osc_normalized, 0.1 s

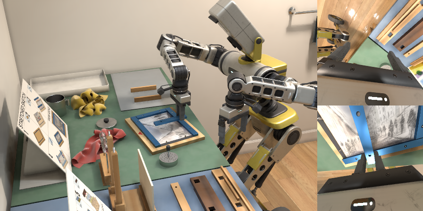R 414 5 70, -1 0 -100, -9 -100 0, 24. L 391 346 149, 1 0 -100, 98 22 0, 110. Base. Camera 1193 1332 933, -40 -79 -47, -88 47 -3

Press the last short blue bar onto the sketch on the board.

[0.034, 0.133, 0.001, 0.002, 0.000, 0.029, 1.00, 0.000, 0.000, 0.000, 0.000, 0.000, 0.000, -1.00, 0.000, 0.000, 0.000]
